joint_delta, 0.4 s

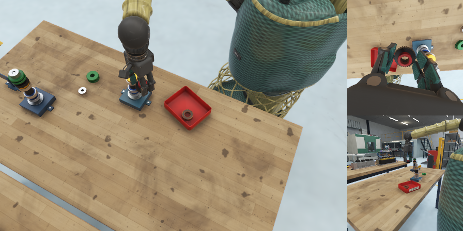R joints 135 13 62 91 135 78 46, 687 107 234, 0 0 -100, 29 -96 0, 52. Torso joints 399. Camera 805 639 966, -20 -44 -87, -92 39 1

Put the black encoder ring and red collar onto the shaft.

R517576485522486532456490
